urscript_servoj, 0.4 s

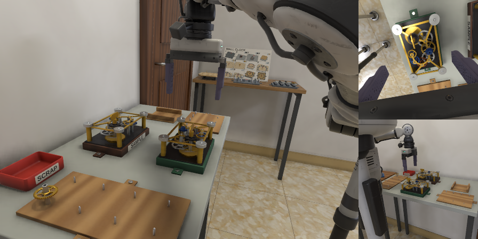R joints -67 111 64 122 58 99 28, 586 -11 182, 0 0 -100, 100 -2 0, 110. Torso joints 525. Base. Camera 470 513 294, 25 -91 -33, -96 -29 6
servoj([-1.1636, 1.9452, 1.1120, 2.1326, 1.0059, 1.7254, 0.4896])
rq_move(0)
set_torso([0.525])
set_base([0.000, 0.000, 0.0000])

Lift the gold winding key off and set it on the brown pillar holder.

servoj([-1.1743, 1.9354, 1.1204, 2.1382, 1.0189, 1.7223, 0.4951])
set_base([0.000, 0.000, 0.0001])
